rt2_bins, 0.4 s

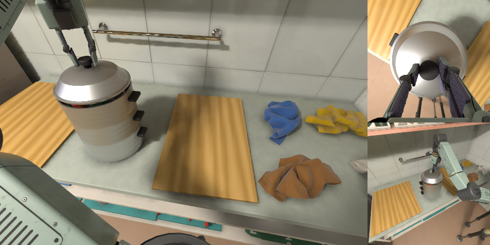R 747 210 351, 17 5 -98, 26 -96 0, 37. Base. Camera 238 -10 559, 72 -9 -69, -12 -99 0

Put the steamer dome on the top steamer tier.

0 128 128 117 128 128 128 110 128 128 128
